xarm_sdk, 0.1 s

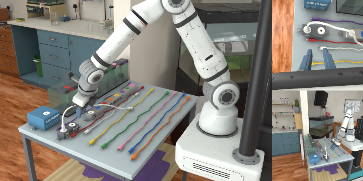R 599 258 131, 40 -12 -91, 12 -98 18, 26. Camera -60 984 671, 44 -79 -42, -87 -50 2
arm.set_servo_cartesian([599.0, 258.2, 130.6, 168.6, -21.9, 11.0])
arm.set_gripper_position(197)

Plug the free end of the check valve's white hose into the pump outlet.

arm.set_servo_cartesian([591.6, 228.2, 137.3, 167.0, -14.4, 18.1])
